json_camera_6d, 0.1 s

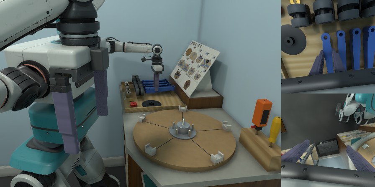R -104 66 427, 0 92 39, 22 -38 90, 128. L 101 -34 1392, 0 92 39, -14 -38 91, 25. Base. Camera 1350, 0 -92 -39
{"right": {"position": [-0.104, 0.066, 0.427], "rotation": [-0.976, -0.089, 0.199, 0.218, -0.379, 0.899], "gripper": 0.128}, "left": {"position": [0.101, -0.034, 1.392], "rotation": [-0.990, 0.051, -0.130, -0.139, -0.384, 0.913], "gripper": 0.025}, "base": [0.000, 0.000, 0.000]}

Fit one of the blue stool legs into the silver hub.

{"right": {"position": [-0.105, 0.066, 0.427], "rotation": [-0.976, -0.088, 0.199, 0.218, -0.380, 0.899], "gripper": 0.128}, "left": {"position": [0.102, -0.059, 1.353], "rotation": [-0.980, 0.074, -0.186, -0.200, -0.381, 0.903], "gripper": 0.000}, "base": [0.000, 0.000, 0.000]}
